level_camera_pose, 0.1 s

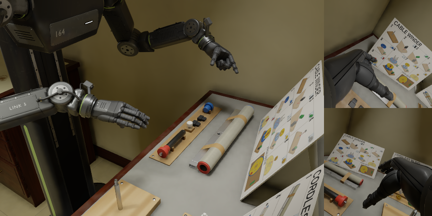R -99 458 696, 59 79 17, 76 -48 -44, 81, tips 13 -10 103, 18 89 104, 3 89 105, -11 90 102, -24 88 86. L 201 418 960, -2 38 -93, -91 -40 -14, 60, tips 13 11 103, 13 -88 104, 5 -37 63, -8 -34 56, -18 -32 50. Base. Camera 639, -2 51 86, 100 4 0
R475615424559579517576452456081t500500500i500500500m500500500r500500500l500500500 L550604490498538407409460486060t500500500i500500500m500500500r500500500l500500500 B500500500

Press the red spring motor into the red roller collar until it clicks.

R475615424559579517576452456067i496500500m501455480r500459492l502472506 L550604490498538407409461486060i501499500r500500499
